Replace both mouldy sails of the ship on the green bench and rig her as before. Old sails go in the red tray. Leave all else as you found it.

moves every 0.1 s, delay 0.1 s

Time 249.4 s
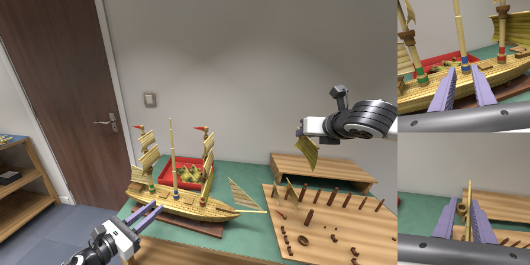C524 R591551378521550584597499476026e626529262 L459616356557509582582500443030e388598235

R452474496500501500500e477471526
R452474496500501500500e473470526
R452474497500501500500
R451475497500501500500
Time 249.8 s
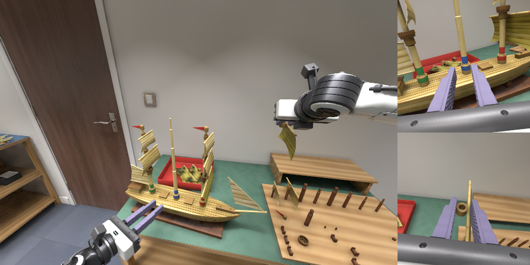C523 R570539376523550584597499475026e616517274 L459616357557509582582500443030e388598235

R452475497
R452474497500501500500
R452473496e459474517
R452473496500501499500e457474513
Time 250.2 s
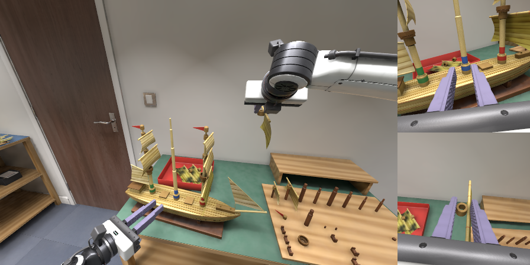C524 R548528375524550583596498473026e601506285 L459616356557509582582500443030e388598235

R452473497e455476510
R452475497501501500500e453476506
R451476497e451479504
R450479497500501500500e449485503
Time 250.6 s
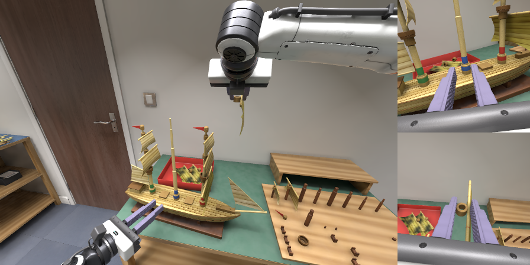C524 R526516374526549583596498471026e580495290 L459616356557509582582500443030e388598235

R448483498
R447490500
R446498501501500500500
R447507503
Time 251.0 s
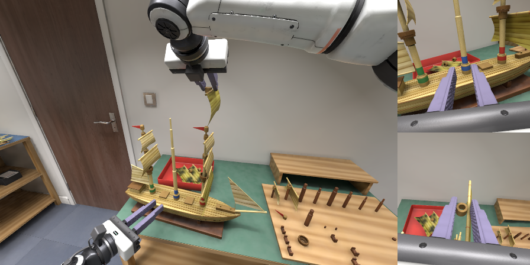C523 R503510374527550582595498470026e556491291 L459616357557509582582500443030e388598235

R449517504501500500500
R455526506
R461532508501500500500
R470530507
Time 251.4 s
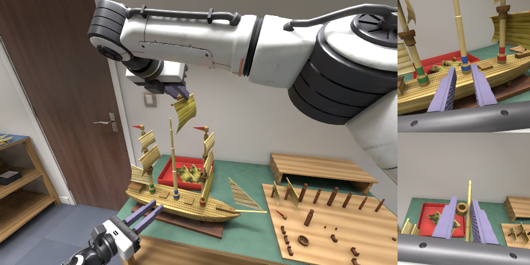C524 R482519376528550582595498469026e533497292 L459616357557509582582500443030e388598235

R480523505
R491513503
R498504501
hold
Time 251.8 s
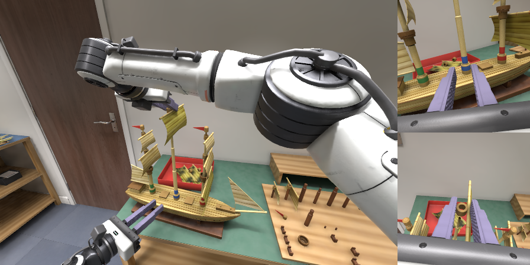C524 R474528378528549582595498469026e524504293 L459616356557509582582500443030e388598235

R500499500
hold
R500501500
R500507499
R499513498
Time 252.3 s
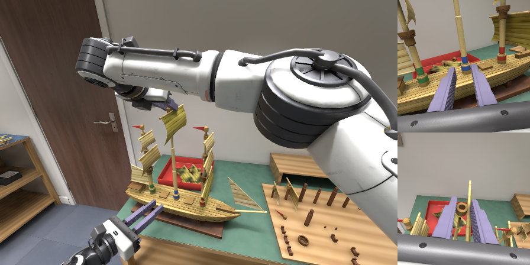C524 R474528378528549582595498469026e524504293 L459616356557509582582500443030e388598235

R499516499
R500517499
R500522500
R501528500
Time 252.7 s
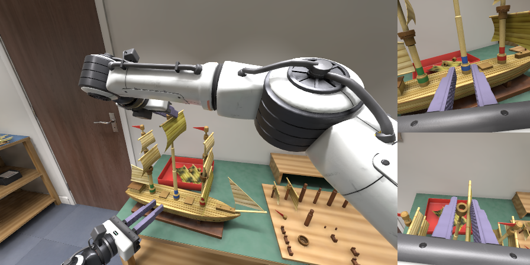C524 R474534378528549583595498469026e525506294 L459616356557509582582500443030e388598235

R500535500
R500540500e501513507
R500539500e500513506
R500535500e500514506
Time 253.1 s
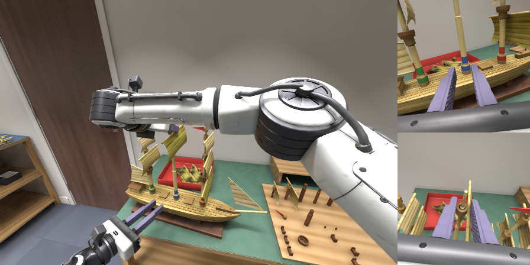C524 R474549378528549583595498469026e526512298 L459616356557509582582500443030e388598235

R501529500e499511504
R501525500e499510503
R499527499
R500534499
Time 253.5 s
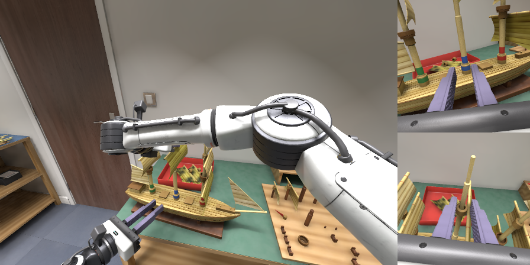C524 R474563378528549583595498469026e526517300 L459616356557509582582500443030e388598235

R500539500
R500541501
R500534500
R500526499
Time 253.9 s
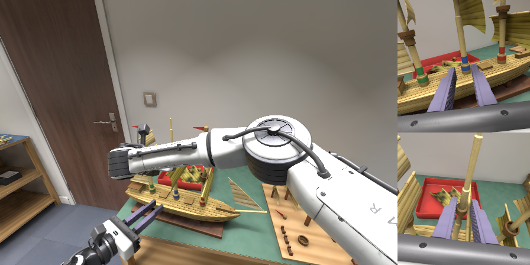C524 R474579378528549582595498469026e524526302 L459616356557509582582500443030e387598235

R500516499
R500508500
R500503500
R500501500
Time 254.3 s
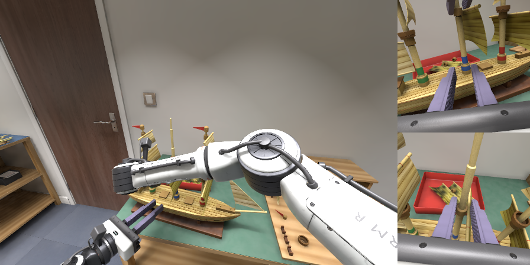C524 R474587378528549583595498469026e524530302 L459616356557509582582500443030e387598235

hold
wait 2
R500501500499500500521
hold
hold
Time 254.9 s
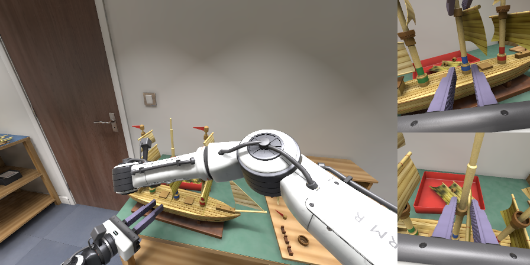C523 R474588378528550582595498469030e524531302 L459616357557509582582500443030e388598235

hold
R500498499
R498491492
R495483483
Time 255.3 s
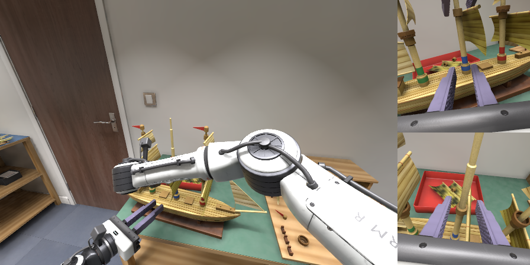C524 R474587377528550582595498469047e524530302 L459616356557509582582500443030e388598235

R493481477497498503500
R494483475492495506500e518477503
R499487474489493508500e529477506
R503492471487491509500e537482508
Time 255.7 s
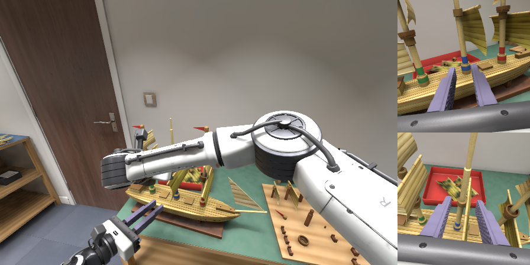C524 R471579365518559578597503476047e532521303 L459616356557509582582500443030e388598235

R507498469486491509500
R511502468486491509500
R516506465487490509500
R521510463487490508500
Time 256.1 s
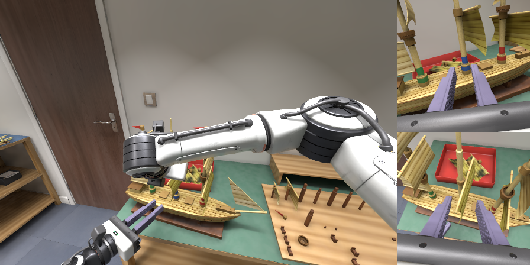C524 R475579353500573568598512487047e546518305 L459616356557509582582500443030e388598235

R527517463488490507500
R531523464490491506500
R534528468493493504500
R537530475495494502500e545515491
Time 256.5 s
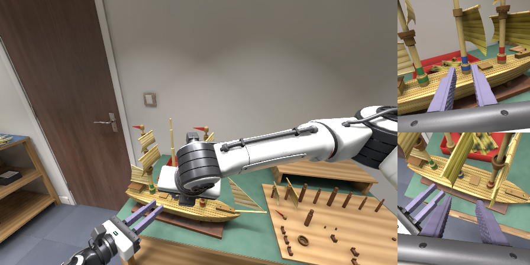C524 R487587336483582555598521499047e570521305 L459616356557509582582500443030e388598235

R539533482498496500500e542515489
R540534489501497498500
R542534496504499497500
R543532502506500497500
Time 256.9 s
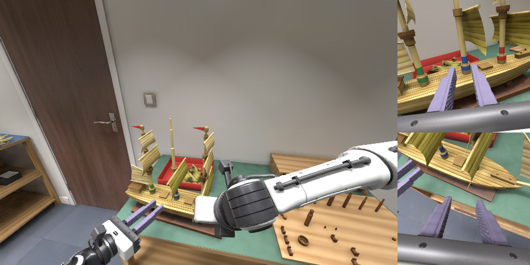C524 R504601329480582554598521505047e589529301 L459616356557509582582500443030e388598235

R544531506507501496500
R544529509508501496500
R546527509509501496500
R548524509510502495500
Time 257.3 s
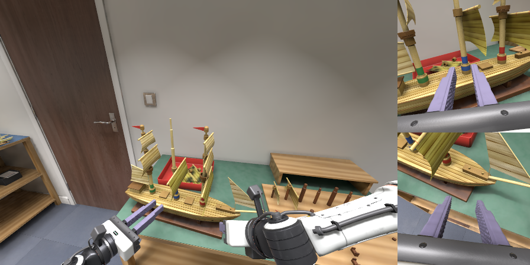C524 R524615332484576563599515506047e604538292 L459616356557509582582500443030e388598235

R549519507511503495500
R550516506511503496500
R552513505510502496500e531512457
R553510505510502496500e530512451
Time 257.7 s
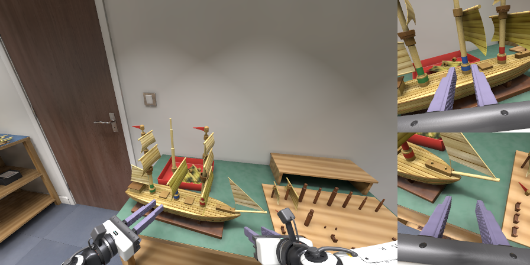C524 R546623334492566575600507504047e617545278 L459616356557509582582500443030e388598235

R554508503509502497500e525504451
R554506503508502497500
R553506502508502498500
R552510501506501498500
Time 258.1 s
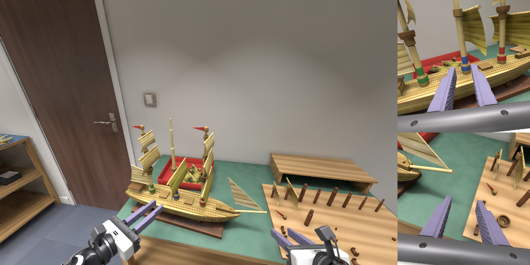C523 R570627335497556583600502502047e628547257 L459616357557509582582500443030e388598235

R550515500504501498500
R545519500503501499500
R534520500
R523519500501500500500
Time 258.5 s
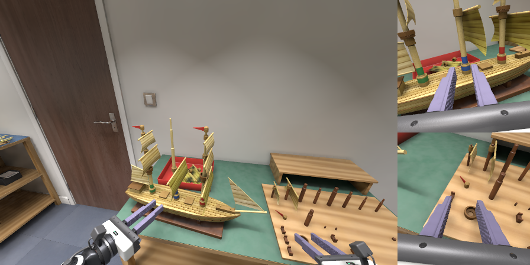C524 R593635335499551586600500501047e632544245 L459616356557509582582500443030e388598235

R511512499
hold
hold
hold
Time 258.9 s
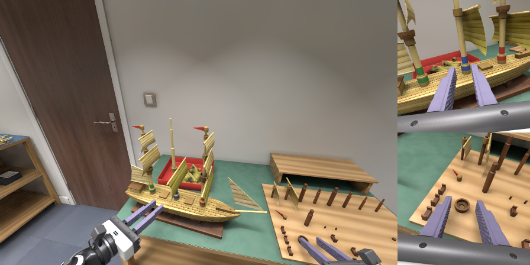C524 R596638334499550586600500501047e631545246 L459616356557509582582500443030e388598235

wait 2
R500499501
R500500502
R500500501
hold
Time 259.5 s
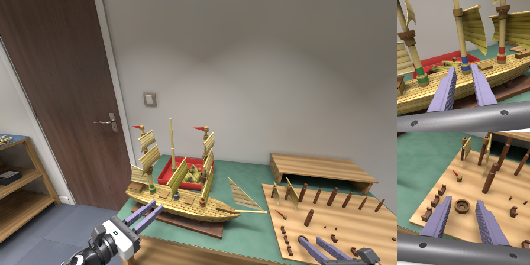C524 R596638335499550586600500501047e631545246 L459616356557509582582500443030e388598235

hold
R500506506
R499513511
R499513511
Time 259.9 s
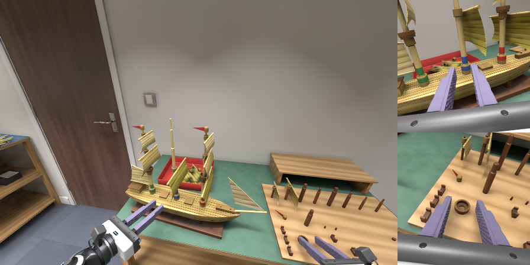C523 R596640337499550586600500501047e631546247 L459616357557509582582500443030e388598235

R500509509
R500507508
R500507507
hold
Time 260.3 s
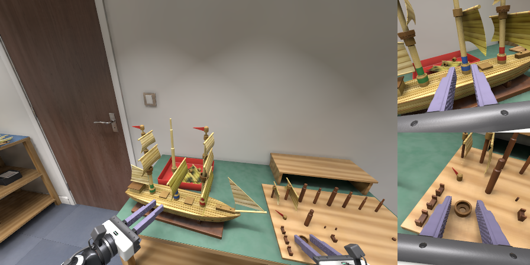C523 R596644341499550586600500501047e629549253 L459616356557509582582500443030e388598235

R500501501
hold
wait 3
R500500499
R500501499
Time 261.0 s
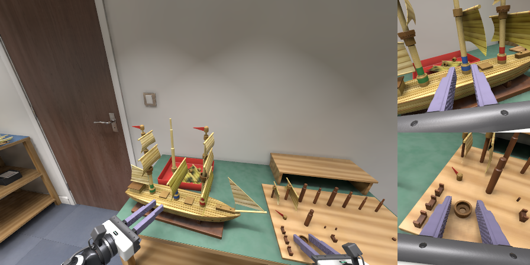C524 R596645341499550586600500501047e629549254 L459616356557509582582500443030e388598235

hold
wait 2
R500500500500500500460
R500500500500500500460
R500500500500500500460
